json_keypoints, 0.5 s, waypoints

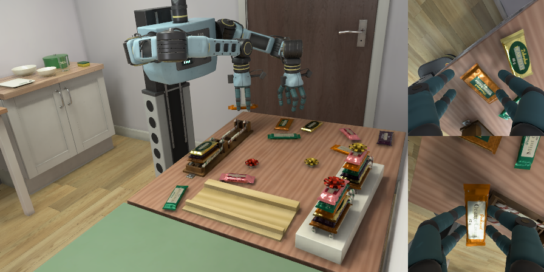R 358 23 98, 0 1 -100, 68 -73 -1, 30, tips 18 -22 131, 19 24 131, -19 23 131, -19 -23 131. L 470 184 72, 0 0 -100, 93 -36 0, 67, tips 18 42 131, 19 -41 131, -19 -42 131, -19 42 131. Base. Camera 1193 -928 544, -69 60 -41, 68 72 -8
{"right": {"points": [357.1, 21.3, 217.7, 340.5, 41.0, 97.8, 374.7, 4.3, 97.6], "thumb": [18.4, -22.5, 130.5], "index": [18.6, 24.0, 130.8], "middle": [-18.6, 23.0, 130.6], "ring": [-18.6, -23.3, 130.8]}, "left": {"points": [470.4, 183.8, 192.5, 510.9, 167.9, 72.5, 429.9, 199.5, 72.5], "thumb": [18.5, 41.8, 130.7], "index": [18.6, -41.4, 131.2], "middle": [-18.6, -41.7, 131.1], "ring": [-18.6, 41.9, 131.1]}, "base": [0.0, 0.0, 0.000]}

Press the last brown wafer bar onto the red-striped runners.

{"right": {"points": [404.4, -124.0, 227.0, 386.9, -119.4, 107.0, 421.1, -128.2, 106.9], "thumb": [18.3, -14.3, 128.1], "index": [18.6, 11.3, 127.0], "middle": [-18.6, 9.7, 126.6], "ring": [-18.6, -10.5, 126.7]}, "left": {"points": [473.2, 134.4, 152.4, 514.5, 150.6, 32.6, 432.7, 118.5, 32.2], "thumb": [18.5, 42.5, 130.6], "index": [18.6, -41.7, 131.2], "middle": [-18.6, -42.1, 131.1], "ring": [-18.6, 42.3, 131.1]}, "base": [0.0, -0.1, 0.000]}
